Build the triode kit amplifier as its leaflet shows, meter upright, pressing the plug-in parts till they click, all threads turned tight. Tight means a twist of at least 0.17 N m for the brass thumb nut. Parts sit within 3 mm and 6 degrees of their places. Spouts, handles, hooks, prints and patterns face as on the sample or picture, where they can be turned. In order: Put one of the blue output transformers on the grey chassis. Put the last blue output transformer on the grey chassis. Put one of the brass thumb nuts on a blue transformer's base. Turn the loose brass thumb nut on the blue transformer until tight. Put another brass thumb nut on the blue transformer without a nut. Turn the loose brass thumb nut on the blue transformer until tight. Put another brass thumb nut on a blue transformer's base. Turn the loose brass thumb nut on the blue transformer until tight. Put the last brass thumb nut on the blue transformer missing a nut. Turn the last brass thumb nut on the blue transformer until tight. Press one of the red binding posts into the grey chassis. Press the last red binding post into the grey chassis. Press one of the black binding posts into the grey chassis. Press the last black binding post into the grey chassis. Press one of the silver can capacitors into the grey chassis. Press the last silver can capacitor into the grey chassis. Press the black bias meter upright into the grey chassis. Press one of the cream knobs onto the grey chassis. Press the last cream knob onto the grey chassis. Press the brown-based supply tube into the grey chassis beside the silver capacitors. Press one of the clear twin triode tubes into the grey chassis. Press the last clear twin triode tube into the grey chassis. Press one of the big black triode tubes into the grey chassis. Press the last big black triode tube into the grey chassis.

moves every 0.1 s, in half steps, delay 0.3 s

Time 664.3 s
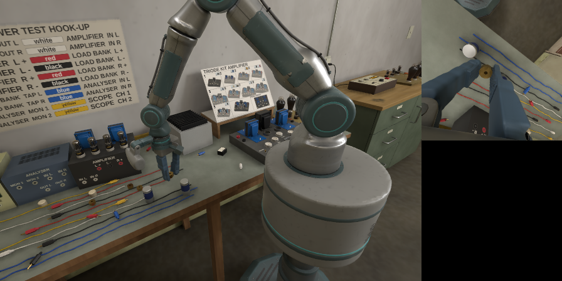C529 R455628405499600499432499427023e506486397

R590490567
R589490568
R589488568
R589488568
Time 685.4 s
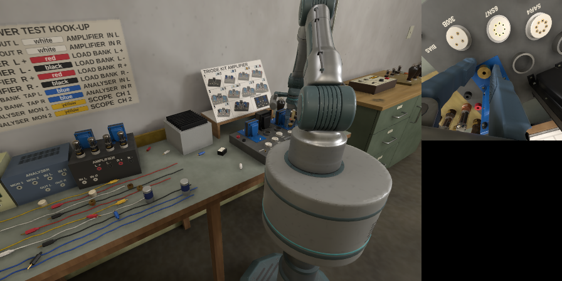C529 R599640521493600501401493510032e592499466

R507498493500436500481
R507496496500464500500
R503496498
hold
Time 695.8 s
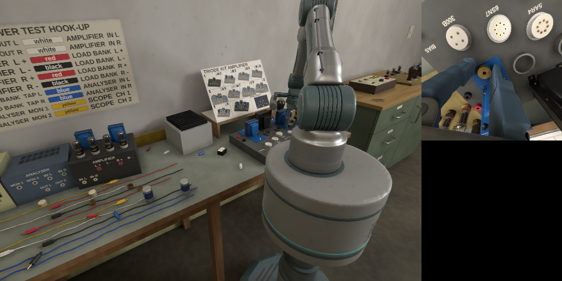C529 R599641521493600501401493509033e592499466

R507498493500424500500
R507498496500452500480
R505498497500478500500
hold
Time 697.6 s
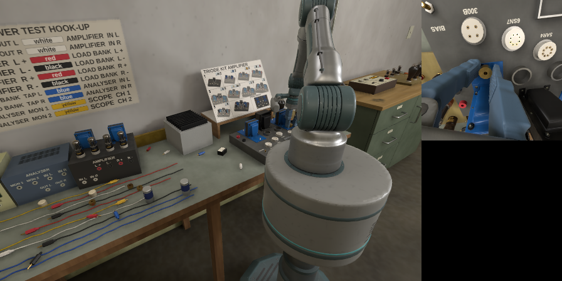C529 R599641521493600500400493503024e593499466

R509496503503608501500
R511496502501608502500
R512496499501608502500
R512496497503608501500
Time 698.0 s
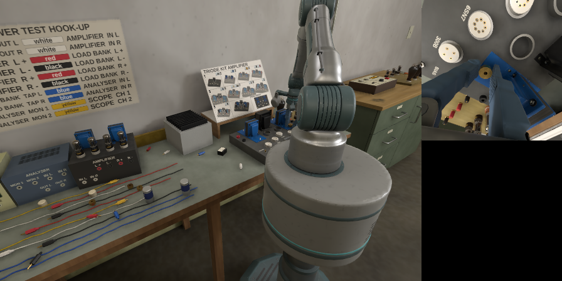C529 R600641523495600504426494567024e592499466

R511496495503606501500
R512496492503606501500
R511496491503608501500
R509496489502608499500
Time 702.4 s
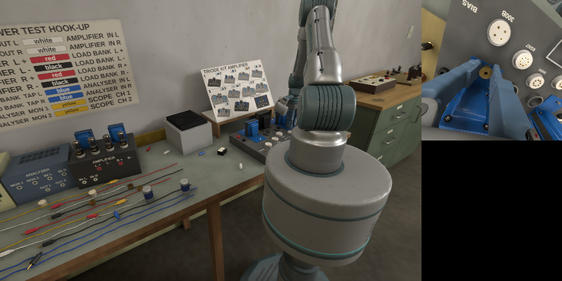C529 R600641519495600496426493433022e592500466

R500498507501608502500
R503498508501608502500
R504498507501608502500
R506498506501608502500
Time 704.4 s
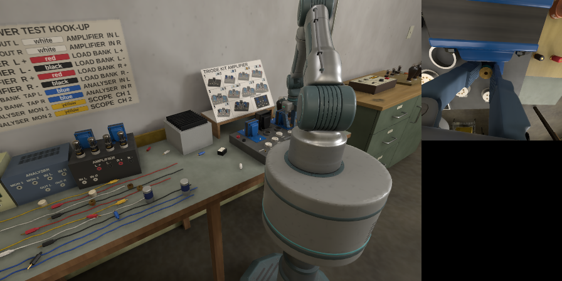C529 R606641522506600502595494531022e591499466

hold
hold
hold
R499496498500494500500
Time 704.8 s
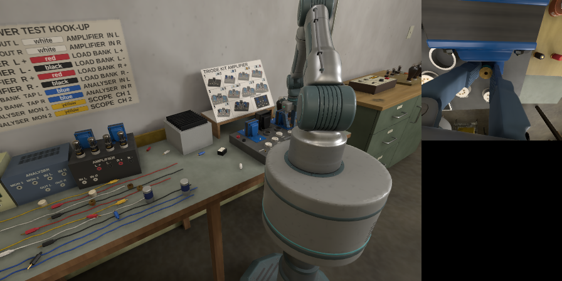C529 R606641522506600502595494530022e591499466

R501496502500476500500
R501496504502452499500
R497496507502426499500
R493496507500406500500
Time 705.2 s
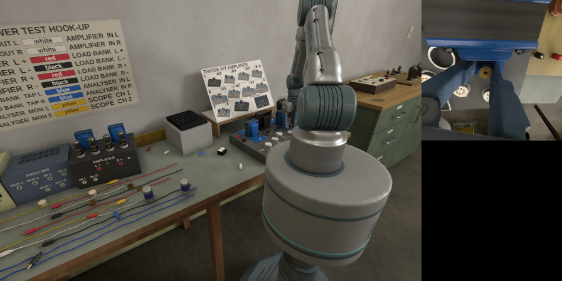C529 R606641522507600502595493531032e591499466

R491496508500396500500
R489498505500396500500
R487498502500396500500
R487496499500396500500
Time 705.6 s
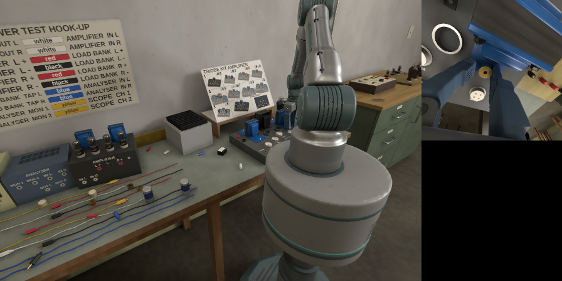C529 R605641523505600505568493573032e591499466

R488496496502396499500
R488498493500396500500
R489498491500396500500
R489498491500396500500
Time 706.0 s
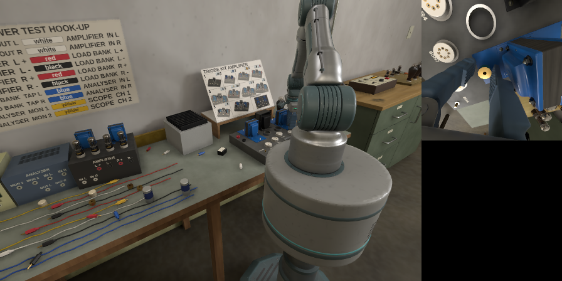C529 R602641524500600506497494600032e592499466

R492496488500396500500
R494496487500398500500
R499498488500416500500
R502498489500438500480
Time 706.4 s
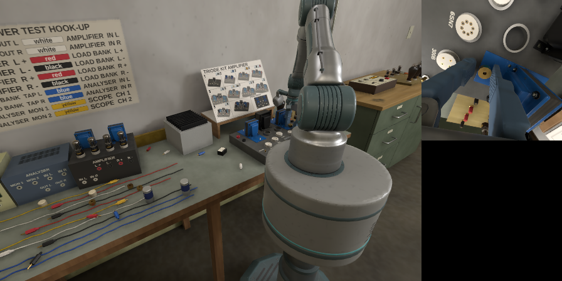C529 R600641523495600505428493569032e592499466

R504498492500466500500
hold
hold
hold
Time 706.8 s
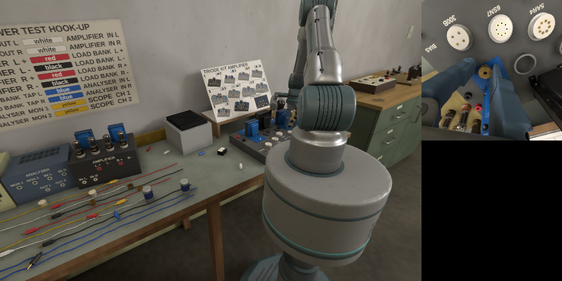C529 R599641521493600501401493514032e592499466

hold
R501498497500504500500
R502498499500522500500
R503498501500544500500
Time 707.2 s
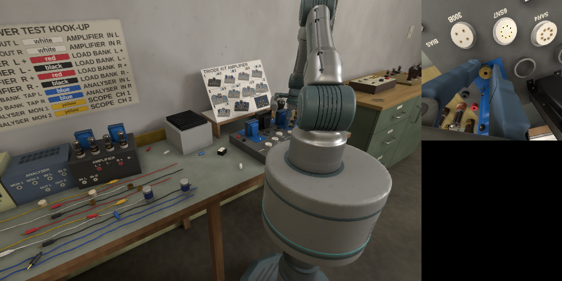C529 R600641521493600501401493509023e593499466

R504498502500568500500
R506498506501588502500
R508496504501596502500
R508496504501594502500
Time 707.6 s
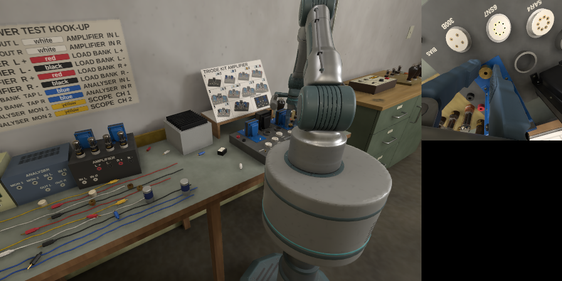C529 R600641522494600502407494537023e592499466

R508496502501580502500
R507498500503562501500
R506498498503550501500
R506496498501544502500
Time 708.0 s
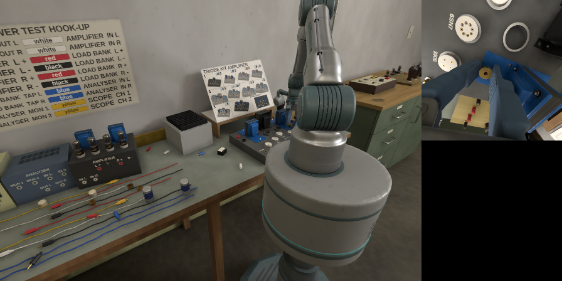C529 R601641523497600505444494583022e592499466

R505496497501540502500
R505496497503540501500
R505496497503540501500
R505498497503538501500
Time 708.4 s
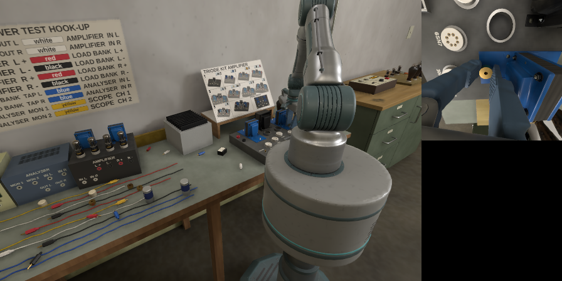C529 R602641524498600506475494597022e592499466

R502498496501526502500
hold
hold
R501498497502506499511
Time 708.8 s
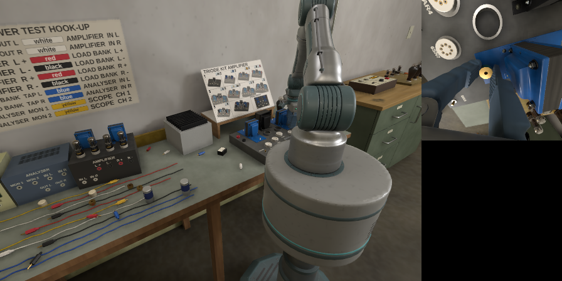C529 R603641524500600506501494600022e592499466

hold
hold
hold
R499494496
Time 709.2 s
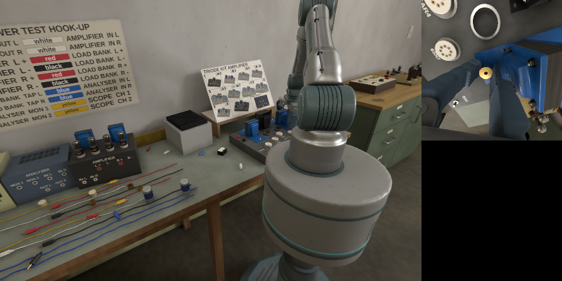C529 R603641524501600506502494600025e592499466

R501482497
R501464497
R499440498
R496422498500498500500
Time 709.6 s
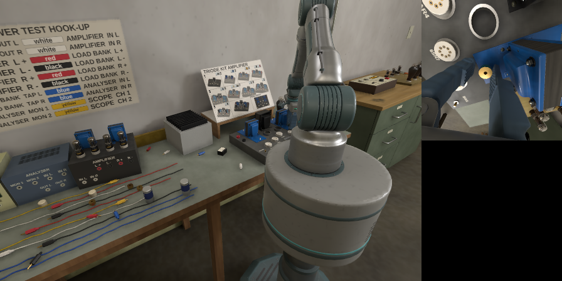C529 R603641524501600507503493600033e592498466

R484408491500494500500
R468404481498488501500
R440418468498478501500
R419440458498470501500
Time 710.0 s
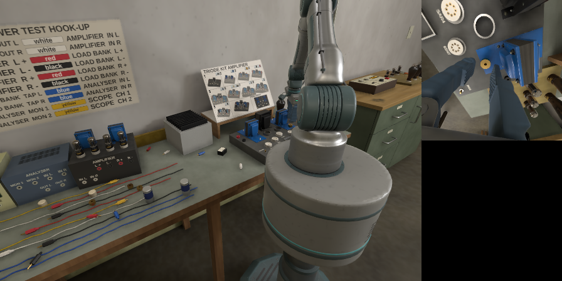C529 R602627524501600507502493600033e590492460

R408464453500466500500
R403478449498462501500
R401490448498462501500
R400498447498462501500
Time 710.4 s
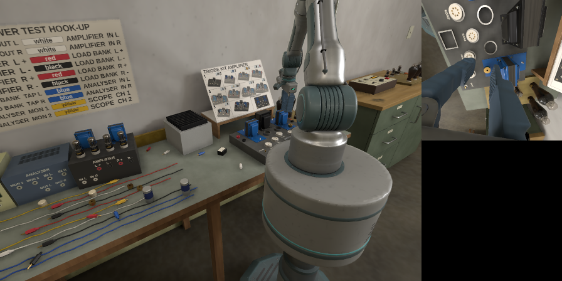C529 R589612517499600507485493599033e583480448

R400506447497462499500
R398508448498462501507
R398510448498462501500
R400510447498462501500
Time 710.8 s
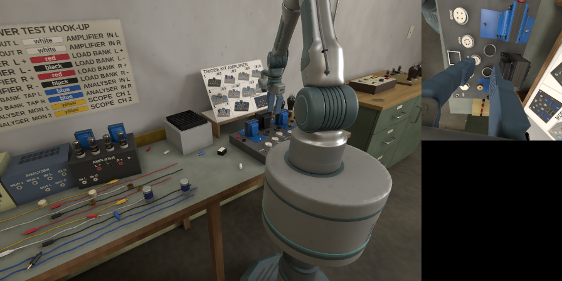C529 R568611506498600506458494591034e573474441

R401510448498462501500
R400510447498462501500
R400510447498462501500
R400510447498462501500
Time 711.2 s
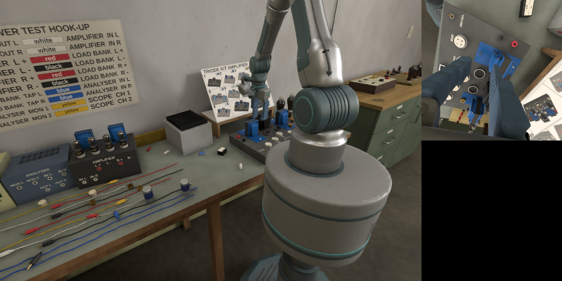C529 R546613495498600504434496575040e563473437

R400510447498462501500
R400510447499462503500
R398510448499462503500
R399510450498462501500
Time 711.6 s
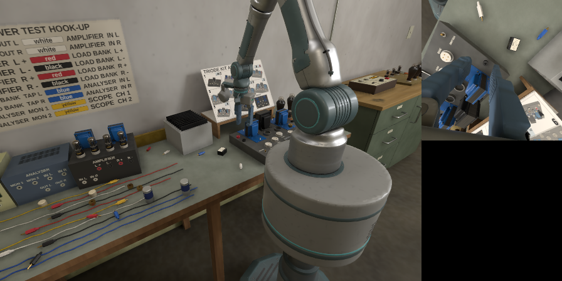C529 R525616484498600502416497554040e553473434

R399510450498464501500
R400510447498462501500
R400510447500462500500
R400512447500462500500
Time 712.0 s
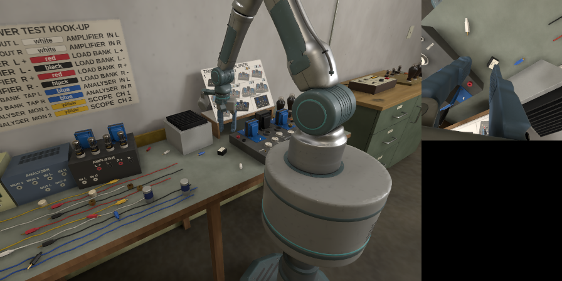C529 R504618473497600501404497528040e541475431

R399510450498462501500
R401510448498462501500
R401510448499462503500
R401510448499462503500
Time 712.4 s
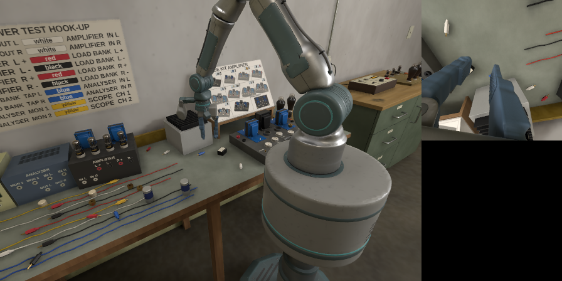C529 R483621462498600501400498500040e529479427

R402510450500464500500
R402510450500464500500
R399510450498462501500
R402510450498462501500
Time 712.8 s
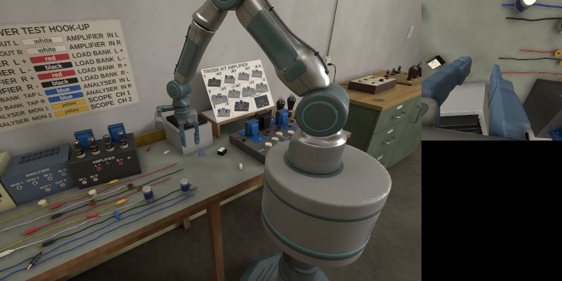C529 R462623451499600500404499472040e517484422

R403512449500462500500
R405512451501462502500
R405514451499464503500
R406518452499464503500
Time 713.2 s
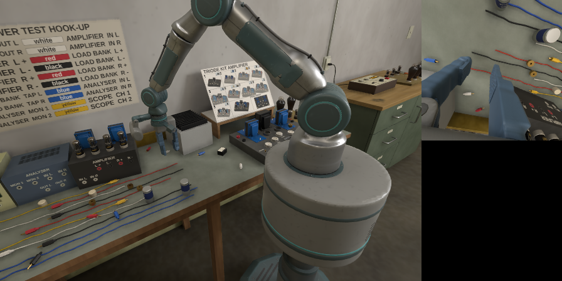C529 R437626439500600500417500444040e502495415

R407524454500464500500
R411532453500466500500
R422540458499470503500
R437546467499476503500
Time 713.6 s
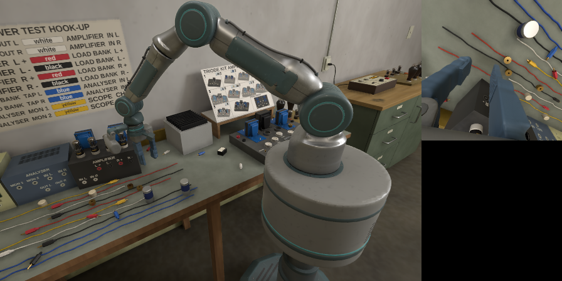C529 R419630429500600500433500425040e493504411

R461552481501484502500
R478556488501490502500
R492546496
R500530500
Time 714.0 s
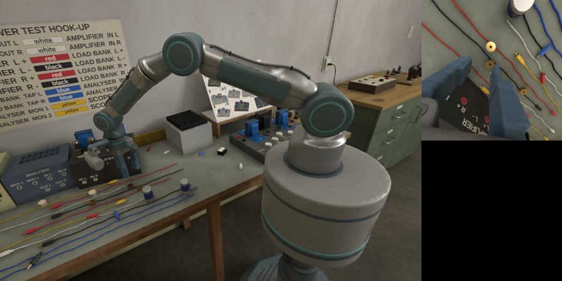C529 R403639421501600500450500413040e483521406

R504514502499500503500
hold
hold
hold
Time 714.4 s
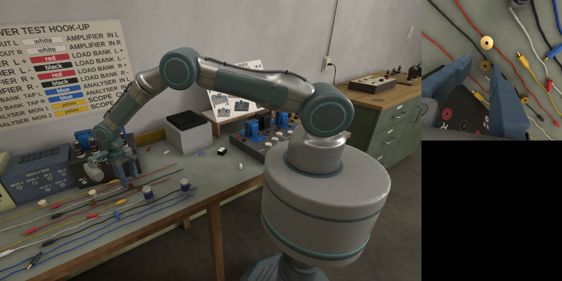C529 R401649420501600500453501412040e479530406

hold
hold
R504496502
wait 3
R502500499
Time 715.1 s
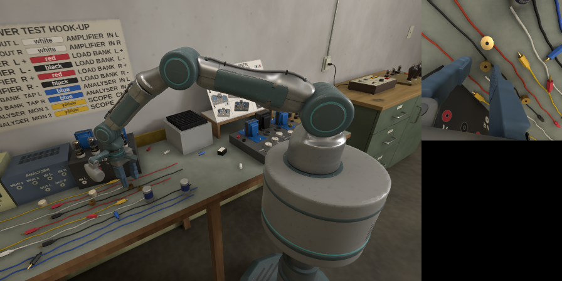C529 R401649420500600500453500412040e479530406

R499506496
R499512496
R502518499
R503522501
R503520501
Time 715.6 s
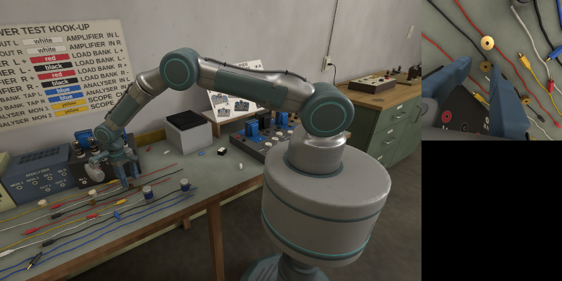C529 R401650420500600500453500412040e479531406

R505514504
R507508507
hold
R506498501
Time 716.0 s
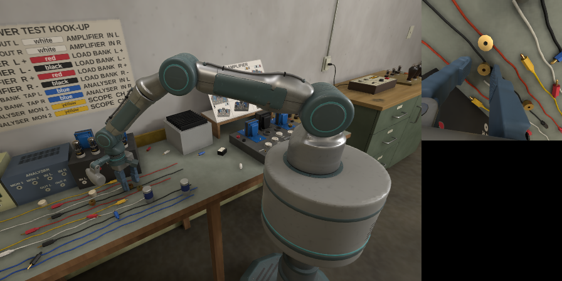C529 R401654420500600500453500412040e478535406

hold
R504498499500500500496
R503498501
hold
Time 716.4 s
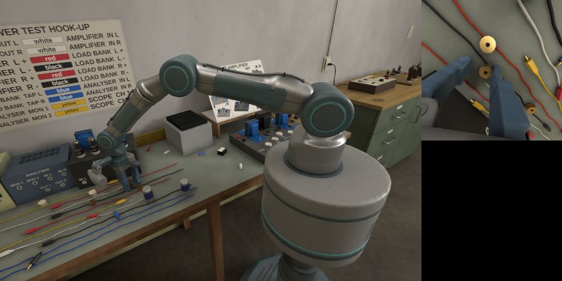C529 R401656421500600500453500412040e478535407

hold
hold
R503498501500500500464
hold
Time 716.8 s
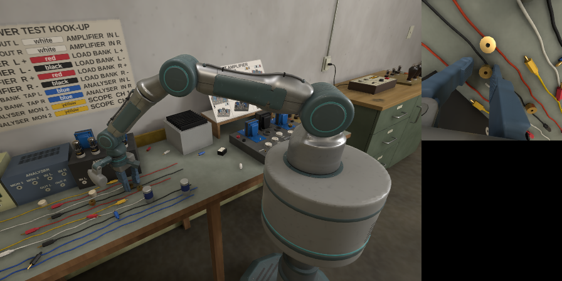C529 R401656421500600500453500412036e478536407

hold
hold
hold
hold
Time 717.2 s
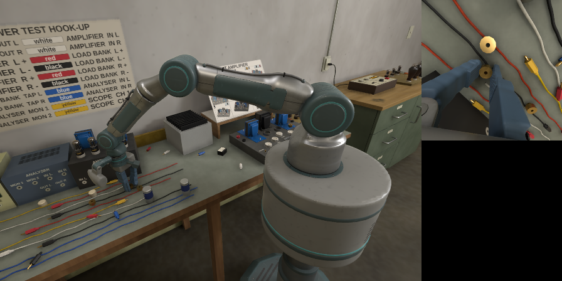C529 R401656421500600500453500412022e478536407

R503488501
R503476501
R503454501
R504440499
R503430501
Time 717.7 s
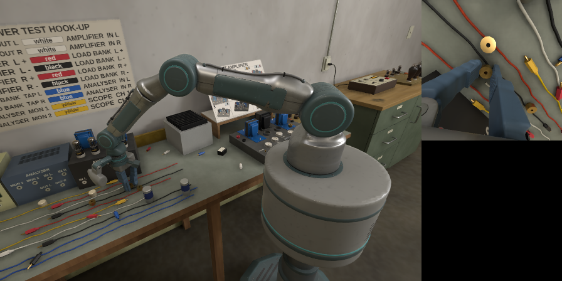C529 R401654421500600500453500412022e478534407

R503434501
R503450501
R502468499
R502484499
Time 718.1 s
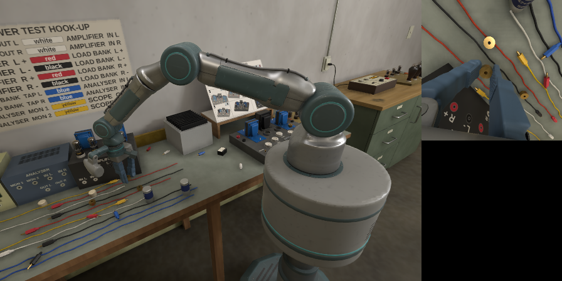C529 R402643421500600500453500412022e480527406

hold
R503496501
hold
hold
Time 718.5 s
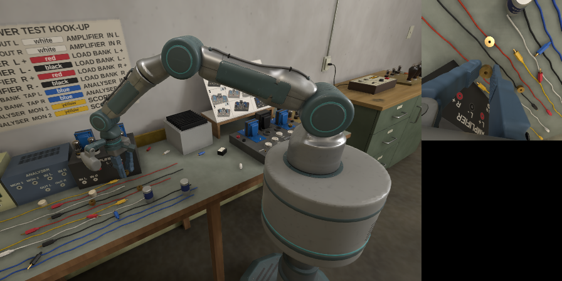C529 R401637421500600500453500412022e482523406

B498496500
B495489500
B492481500
B489473500
B485466500
B482459501
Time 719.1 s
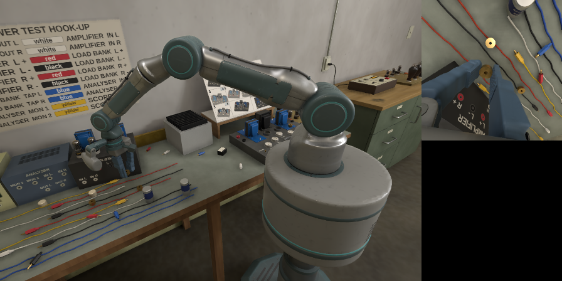C529 R403638422501600500453500412022e484523407

B480454501
B478448500
B476443500
B474440501
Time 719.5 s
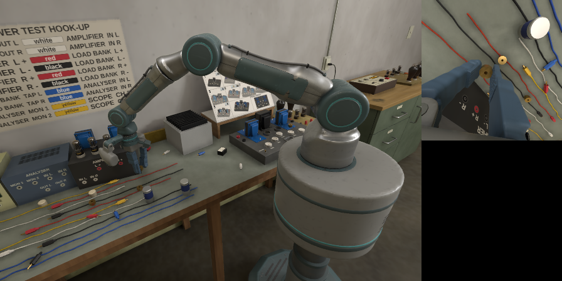C529 R420637429500600500453500412022e503523415

B473437501
B472435500
B472434500
B472435500
